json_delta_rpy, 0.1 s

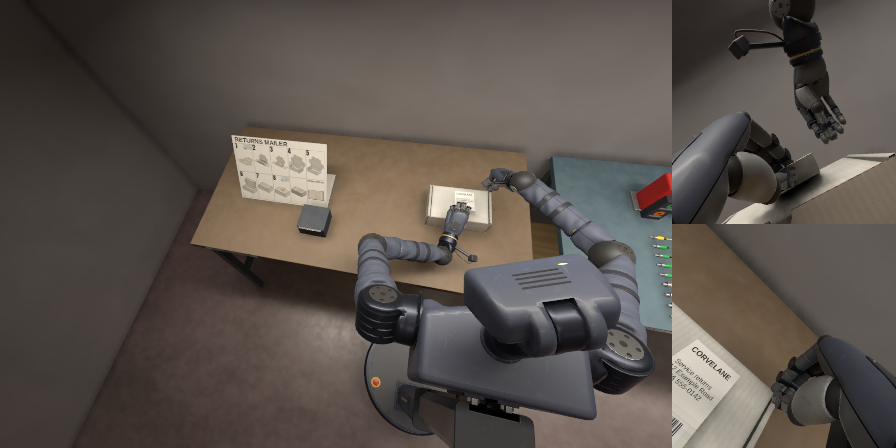R 695 -131 969, 0 0 -100, 98 17 0, 0, tips 15 43 123, 21 53 126, 4 50 125, -13 51 121, -28 53 109. L 599 -48 950, 85 -30 -43, -44 5 -90, 0, tips 15 -40 124, 20 -51 125, 3 -50 125, -12 -52 121, -27 -48 109. Base. Camera -60 226 2022, 42 18 -89, 21 -97 -10

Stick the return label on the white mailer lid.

{"right": {"position": {"x": -1.4, "y": 10.8, "z": -1.0}, "rotation": {"roll": -0.5, "pitch": 0.5, "yaw": 3.5}}}
